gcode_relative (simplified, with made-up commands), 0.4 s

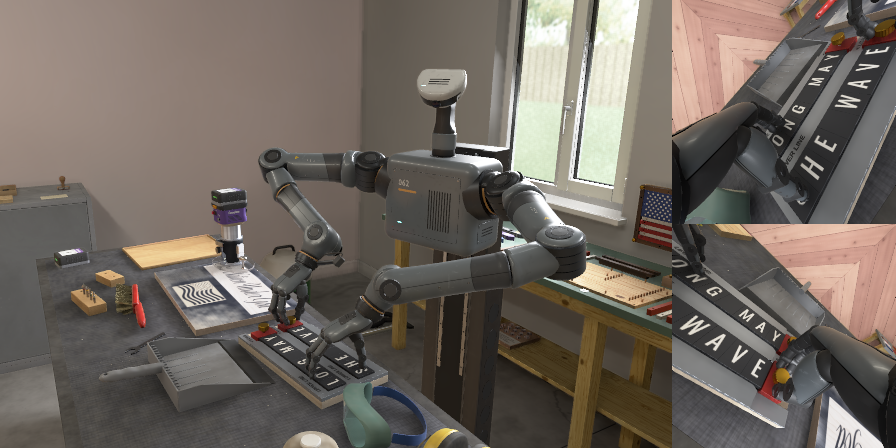R 460 -165 52, 0 0 -100, 98 -18 0, 23, tips 15 27 124, 25 64 125, 6 67 125, -14 43 56. L 543 80 44, 2 -1 -100, -80 61 -2, 96, tips 18 8 123, 29 -106 123, 6 -107 125, -18 -107 121. Base. Camera 1368 846 674, -70 -66 -27, -69 73 1

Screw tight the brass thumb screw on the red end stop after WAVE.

T1 G91 G1 X-0.6 Y-1.5 Z0.6 A-0.1 B-0.3 C24.1 S38.1
T1 M100 (thumb) 2.2 -6.0 0.2
T1 M100 (index) 1.1 10.6 0.2
T1 M100 (middle) 0.0 5.8 0.0
T1 M100 (ring) -0.1 -1.6 7.9
T2 M100 (thumb) -1.6 0.7 -0.6
